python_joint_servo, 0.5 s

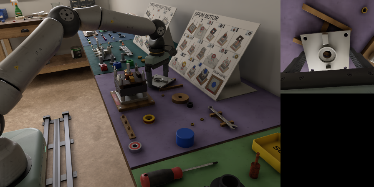R joints -48 58 -42 62 36 72 -111, 630 312 18, 0 0 -100, -86 -51 0, 103. Torso joints 457. Camera 300 -566 442, 24 86 -46, 95 -30 -7
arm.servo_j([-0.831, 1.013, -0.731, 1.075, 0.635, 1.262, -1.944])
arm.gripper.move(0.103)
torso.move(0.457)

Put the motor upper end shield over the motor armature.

arm.servo_j([-0.844, 0.886, -0.795, 1.001, 0.590, 1.453, -1.870])
arm.gripper.move(0.093)
